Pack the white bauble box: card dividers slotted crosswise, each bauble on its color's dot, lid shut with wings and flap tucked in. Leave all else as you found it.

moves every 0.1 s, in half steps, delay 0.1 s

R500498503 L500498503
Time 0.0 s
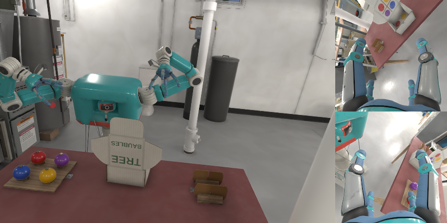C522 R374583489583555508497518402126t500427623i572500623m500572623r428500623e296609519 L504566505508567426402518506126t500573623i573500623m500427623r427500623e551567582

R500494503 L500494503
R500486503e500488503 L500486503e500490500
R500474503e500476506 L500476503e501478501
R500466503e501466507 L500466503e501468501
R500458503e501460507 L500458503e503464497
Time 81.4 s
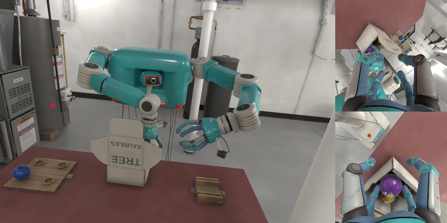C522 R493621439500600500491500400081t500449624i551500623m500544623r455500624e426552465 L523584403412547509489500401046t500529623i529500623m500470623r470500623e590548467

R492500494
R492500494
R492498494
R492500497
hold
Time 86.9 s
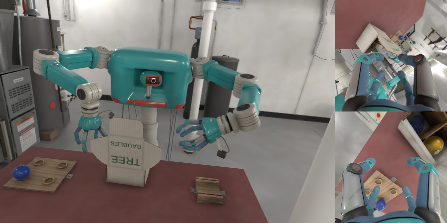C522 R435612431500600499492499400085t500449624i551500623m500548623r452500623e377543473 L523584403412547509489500401046t500529623i529500623m500470623r470500623e590548467

R406504469
R406504467500502500500
R406504467
R406504467
R406504467500500500500
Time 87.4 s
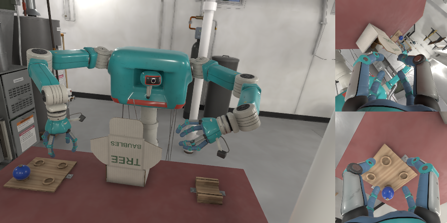C522 R409614421500600500491500400085t500449624i551500623m500548623r452500623e367544480 L523584403412547509489500401046t500529623i529500623m500470623r470500623e590548467

R408504467
R413502468
R420502472
R438502480
R459500487
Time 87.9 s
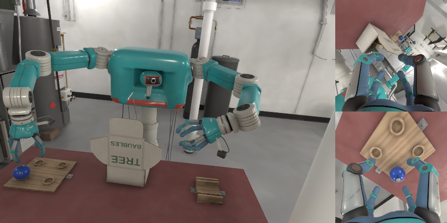C522 R384616412500600500491500400085t500449624i551500623m500548623r452500623e365547481 L523584403412547509489500401046t500529623i529500623m500470623r470500623e590548467

R480498491
R494498497
hold
hold
R500514500m500503500r497500500
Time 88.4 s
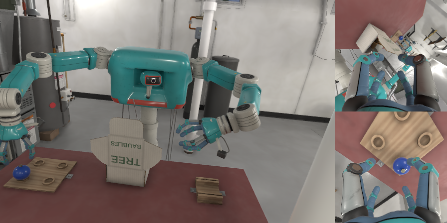C522 R378616409500600500491500400085t500449624i551500623m500548623r452500623e366548480 L523584403412547509489500401046t500529623i529500623m500470623r470500623e590548467

R500532497
R499540499r497500500
R500538500
R499534501
R500530503
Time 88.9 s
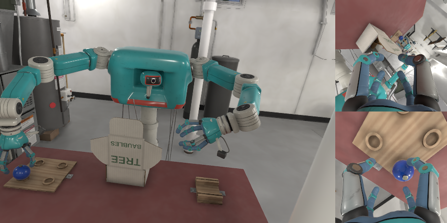C522 R378626409500600500491500400088t500449624i551500623m500550623r449500623e369553479 L523584403412547509489500401046t500529623i529500623m500470623r470500623e590548467

R500516503
hold
hold
Ri495500500m500495500
hold
R500498500m500495500
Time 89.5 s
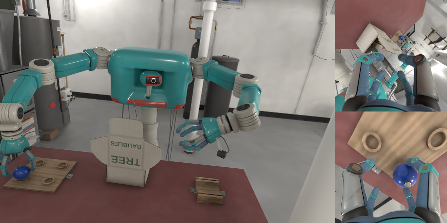C522 R378629409500600500491500400086t500449624i550500623m500549623r449500623e370555479 L523584403412547509489500401046t500529623i529500623m500470623r470500623e590548467

Ri495500500m500495500
Ri495500500m500495500
Ri495500500m500495500
Ri495500500m500495500
hold
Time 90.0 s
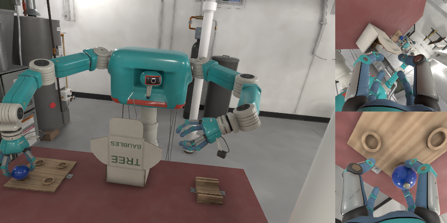C522 R378629408500600500491500400082t500449624i546500623m500544624r449500623e370555478 L523584403412547509489500401046t500529623i529500623m500470623r470500623e590548467

hold
R500474503
R500448503
R501426501
R507418504e487450504
R534428517
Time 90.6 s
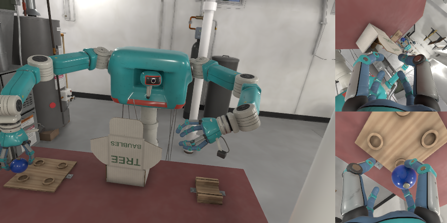C522 R378620409499600500491500400081t500449624i546500623m500544624r449500623e367550479 L523584403412547509489500401046t500529623i529500623m500470623r470500623e590548467

R560448533
R579472543
R589488550
R593496552
R596496552
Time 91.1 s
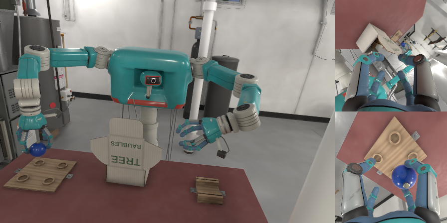C522 R395609418499600499491499400081t500449624i546500623m500544624r449500623e363541483 L523584403412547509489500401046t500529623i529500623m500470623r470500623e590549467

R596496552
R594496550
R594494550
R596494549500498500500
R597496545
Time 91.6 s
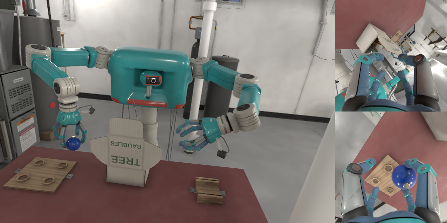C522 R421608432500600499491499400081t500449624i546500623m500544624r449500623e367540480 L523584403412547509489500401046t500529623i529500623m500470623r470500623e590548467

R599496538e551496467
R603498528
R603500519
R600500508
R593500501
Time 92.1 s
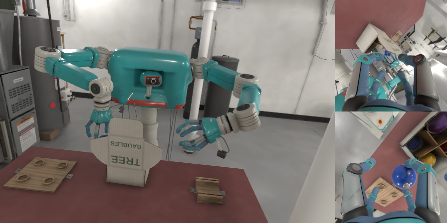C522 R448608441500600500492500400081t500449624i546500623m500544624r449500623e383541470 L523584403412547509489500401046t500529623i529500623m500470623r470500623e590549467

R574500498
R550500499
R525498500
hold
hold
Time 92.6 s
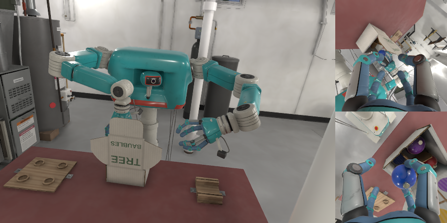C522 R466609441500600500492500400081t500449624i546500623m500544624r449500623e398543465 L523584403412547509489500401046t500529623i529500623m500470623r470500623e590549467

hold
hold
R497516503
R494532506
R496538504
R497532503499502501500
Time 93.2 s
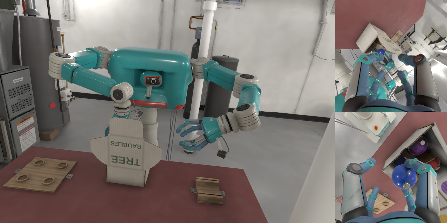C522 R465613441500600500492500400081t500449624i546500623m500544624r449500623e398545465 L523584403412547509489500401046t500529623i529500623m500470623r470500623e590549467

R499518501
hold
hold
hold
R501500501
R501504501
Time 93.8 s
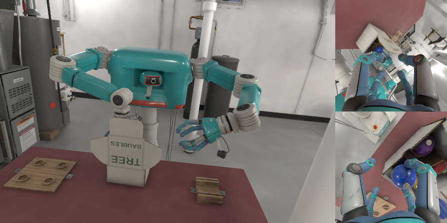C522 R465618441499600499491499400081t500449624i546500623m500544624r449500623e398547465 L523584403412547509489500401046t500529623i529500623m500470623r470500623e590549467

R500508503
R500508503
R501508501
R503506497
R506502494
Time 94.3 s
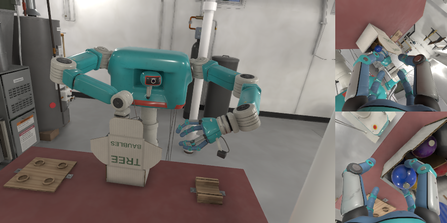C522 R465620441499600500491499400081t500449624i546500623m500544624r449500623e399549465 L523584403412547509489500401046t500529623i529500623m500470623r470500623e590549467

R507500493
R507498493
R506498494
R506498494
R504500499
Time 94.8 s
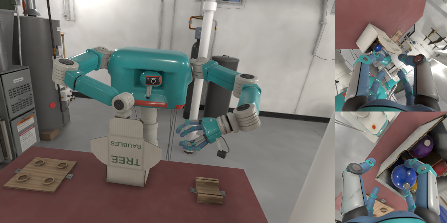C522 R467621439499600500491499400081t500449624i546500623m500544624r449500623e401550465 L523584403412547509489500401046t500529623i529500623m500470623r470500623e590549467

R500500503
R494500508
R493500510
R493500510
R493502510
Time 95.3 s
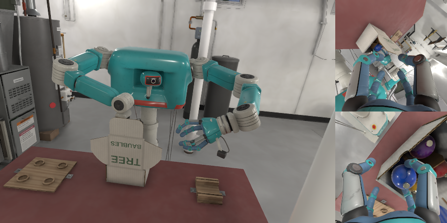C522 R466622440499600499491499400081t500449624i546500623m500544624r449500623e401550465 L523584403412547509489500401046t500529623i529500623m500470623r470500623e590549467

R494506508
R496510507
R500496500500500500500i497500500m500497500
R500496500
Rm500496500
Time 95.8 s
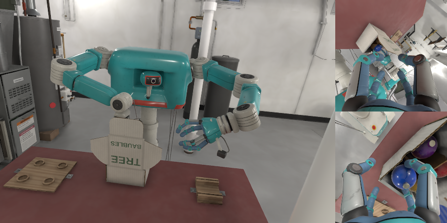C522 R466622441501600499491499400082t500449624i545500623m500544624r449500623e399550465 L523584403412547509489500401046t500529623i529500623m500470623r470500623e590549467

hold
hold
hold
hold
hold
